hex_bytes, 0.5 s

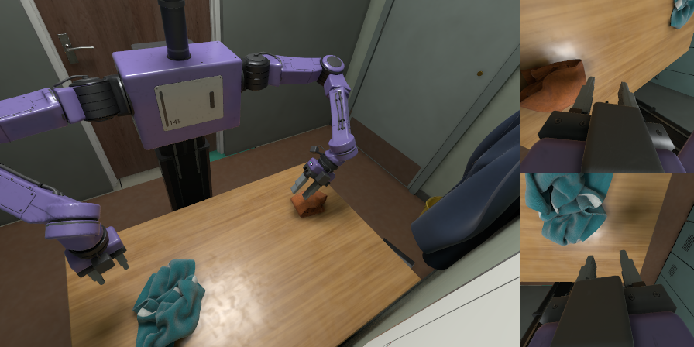R -306 627 263, 0 100 0, -74 0 -67, 45. L 195 668 577, -53 81 -24, -84 -55 -1, 45. Base. Camera 1597, 6 71 70, 100 -8 0

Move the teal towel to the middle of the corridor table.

8807BF8EA7F27FF5F784EA9CBD8B7A87868CD1984A800800800
